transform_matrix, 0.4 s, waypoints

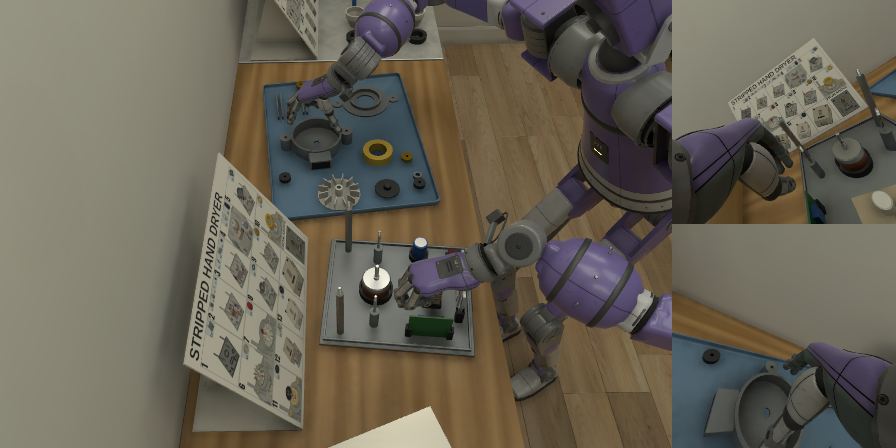R 484 -436 79, 0 0 -100, 70 -71 0, 96, tips 15 -12 123, 24 106 124, 6 106 125, -10 40 66. L 548 120 133, 24 -9 -97, -91 33 -26, 12, tips 15 -33 124, 23 -60 125, 6 -60 126, -10 -40 66. Base. Camera 905 560 1027, -27 -57 -78, -90 44 -1
right matrix: 0.714 0.700 0.002 0.484 0.700 -0.714 0.001 -0.436 0.002 0.000 -1.000 0.079; gripper: 0.096; thumb: 0.015 -0.012 0.123; index: 0.024 0.106 0.124; middle: 0.006 0.106 0.125; ring: -0.010 0.040 0.066
left matrix: -0.339 -0.909 0.242 0.548 -0.941 0.326 -0.092 0.120 0.005 -0.259 -0.966 0.133; gripper: 0.012; thumb: 0.015 -0.033 0.124; index: 0.023 -0.060 0.125; middle: 0.006 -0.060 0.126; ring: -0.010 -0.040 0.066
base: 0.000 0.000 0.000

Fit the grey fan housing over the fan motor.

right matrix: 0.717 0.697 0.001 0.484 0.697 -0.717 -0.002 -0.437 -0.001 0.002 -1.000 0.067; index: 0.024 0.106 0.125; middle: 0.006 0.107 0.126; ring: -0.010 0.040 0.067
left matrix: -0.339 -0.909 0.242 0.548 -0.941 0.326 -0.092 0.121 0.005 -0.259 -0.966 0.133; index: 0.023 -0.061 0.126; middle: 0.006 -0.059 0.125
